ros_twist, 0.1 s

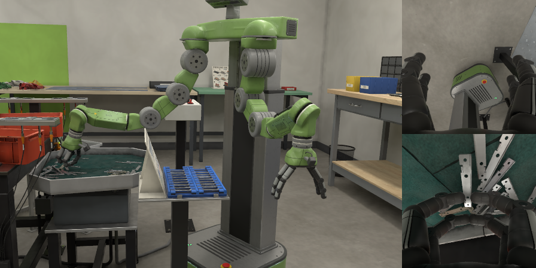R 584 -500 28, 18 -29 -94, 85 52 0, 6, tips 19 -12 131, 18 10 130, -18 6 129, -18 -6 129. L 245 539 114, 0 0 -100, 83 -56 0, 126, tips 18 74 147, 18 -74 147, -18 -74 147, -18 74 147. Base. Camera 1234 1228 514, -63 -75 -18, -77 64 2

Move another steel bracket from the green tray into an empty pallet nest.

right_twist: {linear: {x: -0.003, y: 0.018, z: 0.013}, angular: {x: 0.00, y: 0.00, z: 0.00}}
right_gripper: {position: 0.000}
right_thumb: {thumb_x: 0.000, thumb_y: 0.000, thumb_z: 0.000}
right_index: {index_x: 0.000, index_y: 0.000, index_z: 0.000}
right_middle: {middle_x: 0.000, middle_y: 0.000, middle_z: 0.000}
right_ring: {ring_x: 0.000, ring_y: 0.000, ring_z: 0.000}
left_twist: {linear: {x: 0.000, y: 0.000, z: 0.000}, angular: {x: 0.00, y: 0.00, z: 0.00}}
left_gripper: {position: 0.126}
left_thumb: {thumb_x: 0.000, thumb_y: 0.000, thumb_z: 0.000}
left_index: {index_x: 0.000, index_y: 0.000, index_z: 0.000}
left_middle: {middle_x: 0.000, middle_y: 0.000, middle_z: 0.000}
left_ring: {ring_x: 0.000, ring_y: 0.000, ring_z: 0.000}
cmd_vel: {linear: {x: 0.000, y: 0.000}, angular: {z: 0.00}}
